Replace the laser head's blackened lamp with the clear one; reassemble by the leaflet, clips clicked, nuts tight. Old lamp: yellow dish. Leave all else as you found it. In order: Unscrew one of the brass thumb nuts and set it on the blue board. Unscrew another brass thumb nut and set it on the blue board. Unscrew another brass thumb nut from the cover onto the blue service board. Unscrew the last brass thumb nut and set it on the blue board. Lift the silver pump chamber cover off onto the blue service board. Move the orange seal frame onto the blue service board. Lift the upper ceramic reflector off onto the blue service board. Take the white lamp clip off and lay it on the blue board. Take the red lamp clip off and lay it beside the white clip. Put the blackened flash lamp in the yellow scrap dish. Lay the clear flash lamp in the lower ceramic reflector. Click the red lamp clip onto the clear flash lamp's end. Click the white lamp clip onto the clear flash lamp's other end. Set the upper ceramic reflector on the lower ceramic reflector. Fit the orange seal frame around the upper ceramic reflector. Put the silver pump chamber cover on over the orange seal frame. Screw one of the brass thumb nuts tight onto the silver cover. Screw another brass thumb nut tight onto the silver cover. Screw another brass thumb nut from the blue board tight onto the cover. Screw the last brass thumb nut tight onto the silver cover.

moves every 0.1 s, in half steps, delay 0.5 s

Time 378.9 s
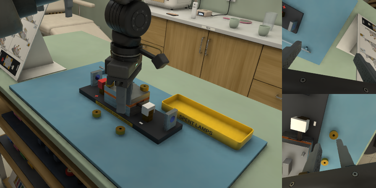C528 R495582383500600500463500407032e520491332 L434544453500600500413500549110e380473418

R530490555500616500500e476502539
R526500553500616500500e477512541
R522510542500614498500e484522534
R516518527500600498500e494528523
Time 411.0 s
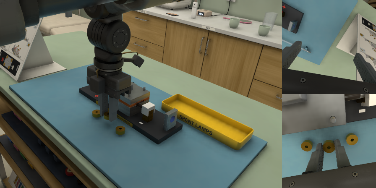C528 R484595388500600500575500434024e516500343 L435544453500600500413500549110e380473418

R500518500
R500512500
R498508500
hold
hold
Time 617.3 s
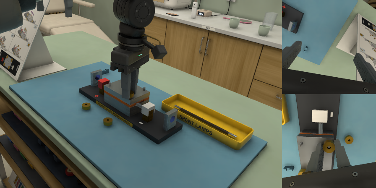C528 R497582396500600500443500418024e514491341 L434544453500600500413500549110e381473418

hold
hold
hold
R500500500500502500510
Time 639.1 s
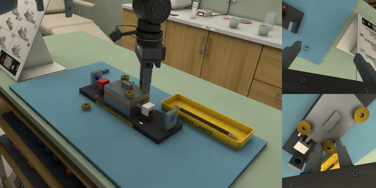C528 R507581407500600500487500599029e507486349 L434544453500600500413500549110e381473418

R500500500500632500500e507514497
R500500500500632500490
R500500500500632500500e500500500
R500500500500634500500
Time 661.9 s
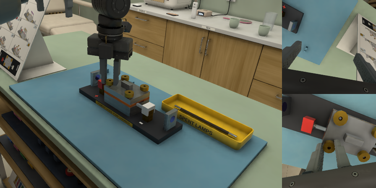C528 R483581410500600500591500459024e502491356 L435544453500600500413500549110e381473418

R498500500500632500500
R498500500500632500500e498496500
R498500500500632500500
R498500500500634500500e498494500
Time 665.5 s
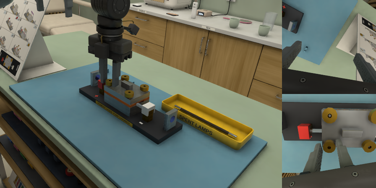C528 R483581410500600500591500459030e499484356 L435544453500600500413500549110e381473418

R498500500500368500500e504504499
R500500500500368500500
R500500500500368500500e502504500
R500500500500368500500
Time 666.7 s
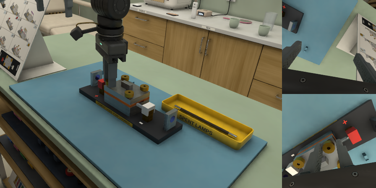C528 R483581410500600500453500588030e497482357 L434544453500600500413500549110e381473418

R500500500500594500500
R500500500500622500500
R500500500500632500500
R500500500500634500490
R500500500500634500500
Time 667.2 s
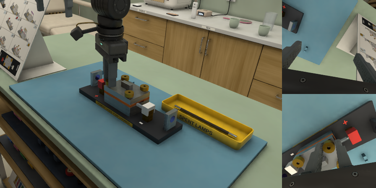C528 R483581410500600500456500590024e497482357 L435544453500600500413500549110e381473418

R500500500500632500500
R498500500500634500500e511520498
R498500500500632500500e502504498
R498500500500632500500
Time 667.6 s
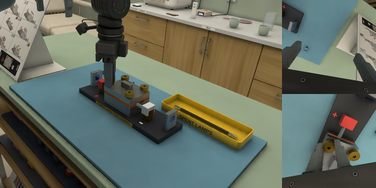C528 R483581410500600500525500597024e500486356 L435544453500600500413500549110e381473418

R498500500500634500500e500496498
R498500500500634500500
R498500500500632500500e498492500
R498500500500632500500
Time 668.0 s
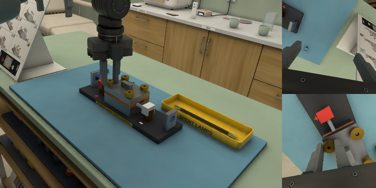C528 R483581410500600500591500541024e503491356 L434544453500600500413500549110e381473418

R498500500500634500500e498496500
R498500500500634500500e500502500
R498500500500634500500e498494500
R498500500500634500500e500500500
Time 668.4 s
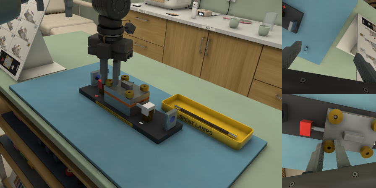C528 R483581410500600500584500446024e503492356 L435544453500600500413500549110e381473418

R498500500500632500500e498498502
R498500500500632500500e502506500
R498500500500634500500e500500500
R498500500500636500500e502502498
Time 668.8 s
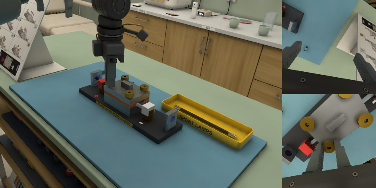C528 R483581410500600500521500402024e503491356 L435544453500600500413500549110e381473418

R498500500500634500500e500500500
R498500500500632500500e502502498
R498500500500632500500
R498500500500626500500e506516499
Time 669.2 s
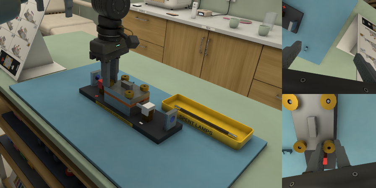C528 R483581410500600500429500429024e503492356 L435544453500600500413500549110e381473418

R498500500500584500500
R498500500500538500500
hold
hold
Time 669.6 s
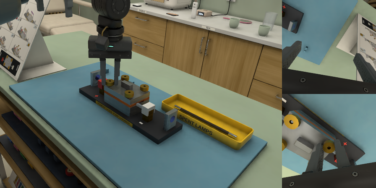C528 R483581410500600500400500500024e503492356 L435544453500600500413500549110e381473418

R500500500500496500510
R500500500500488500506
R500500500500448500500
R498498500500406500500
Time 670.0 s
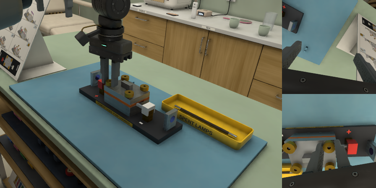C528 R483581410500600500417500556024e503494356 L435544453500600500413500549110e381473418

R498498500500378500500e490474500
R500498500500372500500
R500498500500366500500
R500500498500366500500e488472500
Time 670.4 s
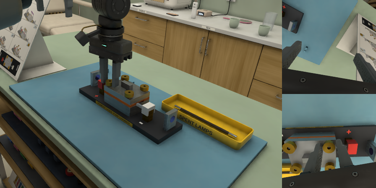C528 R483581410500600500416500554034e504494356 L434544453500600500413500549110e381473418

R500500500500368500500
R500500500500368500500
R500500500500368500500e494488499
R500500498500368500500
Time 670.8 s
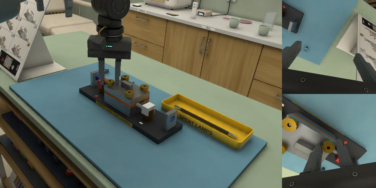C528 R483581410500600500403500475030e501489356 L434544453500600500413500549110e381473418

R500498500500368500500e502500498
R500498500500368500500
R500500500500368500500e502502498
R500500500500366500500e502502498
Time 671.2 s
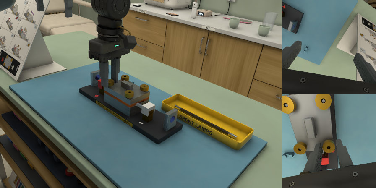C528 R483581410500600500449500414030e499485356 L434544453500600500413500549110e381473418

R500500500500366500500
R500500500500368500500e500500500
R500500500500368500500
R500500500500368500500e504506499
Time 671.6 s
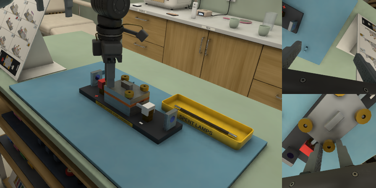C528 R483581410500600500545500410030e499484357 L435544453500600500413500549110e381473418

R500498500500366500500
R500500500500368502500e507506497
R500500500500368500500
R500500500500368500500e504506499
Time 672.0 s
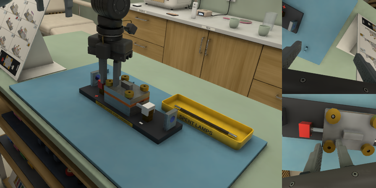C528 R483581410500600500598500479030e499484356 L434544453500600500413500549110e381473418

R500500500500366500500
R498500500500366502500e502502498
R500500498500366500500
R498500500500374500500
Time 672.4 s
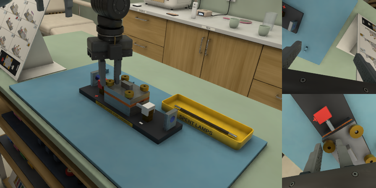C528 R483581410500600500578500562030e499484356 L434544453500600500413500549110e381473418

R500498500500416500500
R500498500500464500500
R500498500500494500500
R500500500
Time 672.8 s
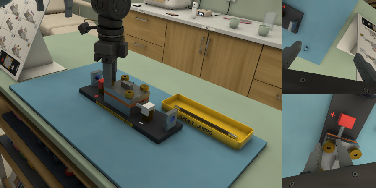C528 R483581410500600500512500599030e499484356 L434544453500600500413500549110e381473418

hold
R500500500500502500488
R500500500500504500500
R500500500500528500500
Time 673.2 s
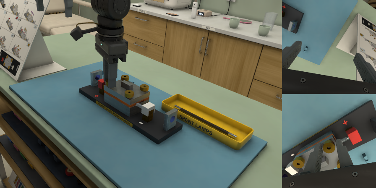C528 R483581410500600500454500589030e497482357 L434544453500600500413500549110e381473418

R500500500500572500500
R500500500500610500500
R500500500500630500500
R500500500500632500490
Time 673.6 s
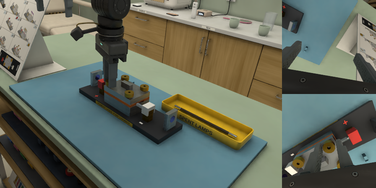C528 R483581410500600500455500589026e497482357 L434544453500600500413500549110e381473418

R500500500500634500500
R500500500500632500500
R500500500500632500500
R500500500500632500500e506512499
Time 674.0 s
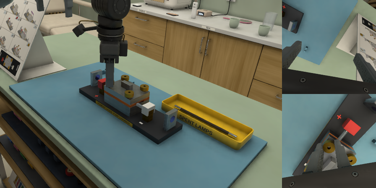C528 R483581410500600500504500600024e499484356 L434544453500600500413500549110e381473418

R500500500500632500500e502502498
R498500500500634500500e500502500
R498500500500634500500e500500500
R498500500500634500500e500500500
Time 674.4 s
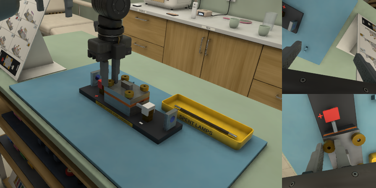C528 R483581410500600500580500559024e502490356 L434544453500600500413500549110e381473418

R498500500500632500500e498496502
R498500500500634500500e500502500
R498500500500632500500e498498502
R498500500500632500500e500502500
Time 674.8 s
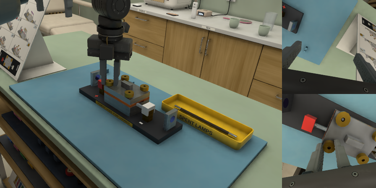C528 R483581410500600500597500475024e503492356 L434544453500600500413500549110e381473418

R498500500500632500500e498498502
R498500500500632500500
R498500500500632500500e500500500
R498500500500632500500e502502498
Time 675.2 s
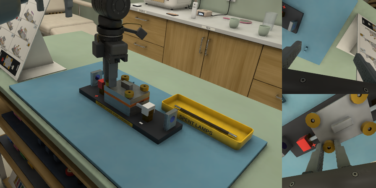C528 R483581410500600500531500405024e503492356 L435544453500600500413500549110e381473418

R498500500500634500500e498494500
R498500500500634500500e502502498
R498500500500632500500e500496498
R498500500500632500500e502502498
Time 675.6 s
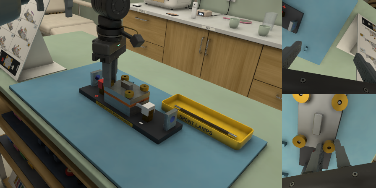C528 R483581410500600500456500410024e503492356 L435544453500600500413500549110e381473418

R498500500500634500500
R498500500500608500500
R500500500500560500500
hold
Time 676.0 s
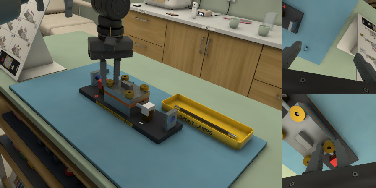C528 R483581410500600500401500488024e503492356 L435544453500600500413500549110e381473418

hold
hold
R500500500500498500510
R500500500500488500506
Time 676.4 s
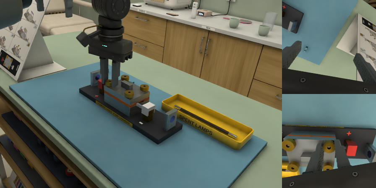C528 R483581410500600500416500555024e504494356 L435544453500600500413500549110e381473418

R498500500500450500500e496486499
R498500500500406500500
R498498500500378500500
R500500500500368500500e490474498
R502500500500368500500
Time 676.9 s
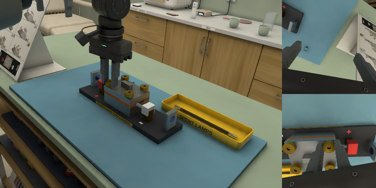C528 R483581410500600500417500556024e504494356 L434544453500600500413500549110e381473418

R500500500500368500500
R500498500500368500500e486472502
R500498498500368500500
R500498500500366500500e494486499
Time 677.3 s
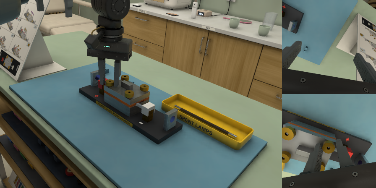C528 R482581410500600500400500507030e503492356 L434544453500600500413500549110e381473418

R498500500500368500500
R500500500500368500500e500500500
R500500500500368500500e502502498
R500500500500366500500
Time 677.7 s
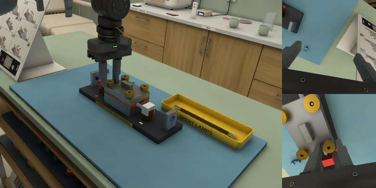C528 R483581410500600500440500420030e499485356 L435544453500600500413500549110e381473418

R500500500500368500500e500500500
R500498500500368500500
R500500500500368500500e504506499
R500500500500366500500
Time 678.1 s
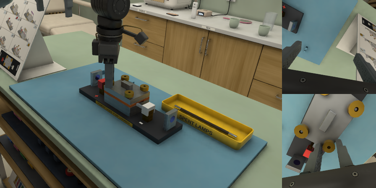C528 R483581410500600500512500401030e499484356 L434544453500600500413500549110e381473418

R500500500500366500500e504504499
R500498500500366500500
R498500500500368500500e504504499
R500500498500368500500e502504498
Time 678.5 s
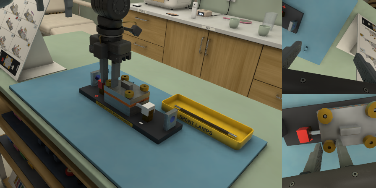C528 R483581410500600500585500447030e499484356 L434544453500600500413500549110e381473418

R500500500500368502500e504506499
R502500500500368500500e500498498
R500500500500368500500e498498502
R498500498500368500500
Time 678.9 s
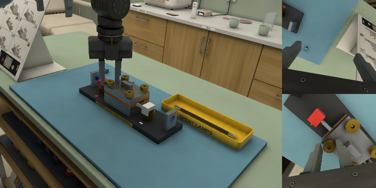C528 R483581410500600500590500543030e499484357 L435544453500600500413500549110e381473418

R498498500500376500500
R500498500500418500500
R500500500500462500500
hold
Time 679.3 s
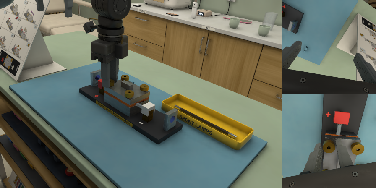C528 R483581410500600500534500594030e499484356 L435544453500600500413500549110e381473418

hold
hold
R498498500500504500488
R498498500500514500500
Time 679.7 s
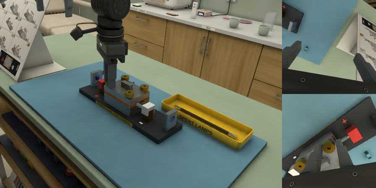C528 R483581410500600500458500591030e497482357 L434544453500600500413500549110e381473418

R500500500500552500500
R502500500500594500500
R500500500500622500500
R500500500500630500500
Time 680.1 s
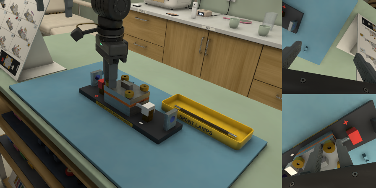C528 R483581410500600500455500589030e497482357 L434544453500600500413500549110e381473418

R500500500500632500500
R500500498500634500490
R500500498500634500500
R500500498500634500500e510524500
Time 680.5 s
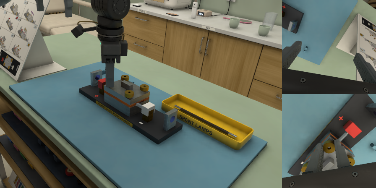C528 R483581410500600500505500600024e499485356 L434544453500600500413500549110e381473418

R500500498500634500500e504508499
R500502498500634500500e500502500
R498500498500632500500e498496500
R498500498500632500500e500500500
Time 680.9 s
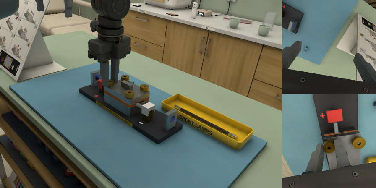C528 R483581410500600500574500568024e502489356 L434544453500600500413500549110e381473418

R498500498500632500500e498496502
R498500498500632500500
R498502498500632500500e500502500
R498500498500634500500e500500500
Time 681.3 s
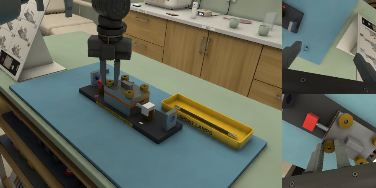C528 R483581410500600500599500485024e503492356 L434544453500600500413500549110e381473418

R498500500500632500500e498496502
R498500500500632500500e500500500
R496500499500634500500e498500502
R498500500500632500500e500500500
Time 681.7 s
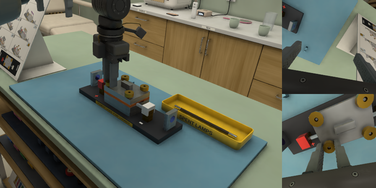C528 R483581410500600500551500414024e503492356 L435544453500600500413500549110e381473418

R498500500500634500500e500500500
R498500500500632500500e500500500
R498500502500634500500e502504498
R498500502500634500500e500500500
